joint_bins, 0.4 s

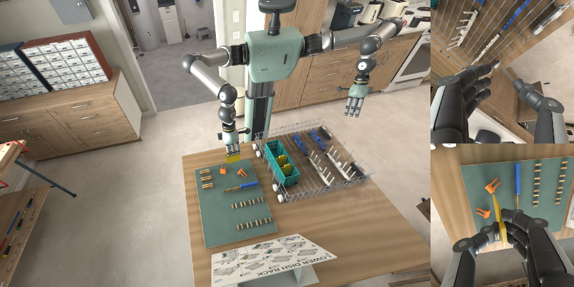R joints 116 45 -119 89 -73 16 127, 612 -312 251, 12 6 -99, 99 11 13, 0, tips 0 -10 144, 23 5 146, 0 6 147, -23 7 147. L joints 134 69 -120 128 -82 5 107, 471 342 300, 28 1 -96, -73 64 -21, 35, tips 0 27 145, 23 -26 146, 0 -26 146, -23 -26 147. Torso joints 835. Base. Camera 1220 -366 1014, -66 -3 -75, 6 99 -10

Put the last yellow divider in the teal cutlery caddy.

121 116 151 175 131 111 188 0 128 128 128 128 128 128 128 128 128 128 128 128 128 128 128 128 128 128 128 72 128 128 128 128 128 128 128 128 128 128 128 128 128 128 128 128
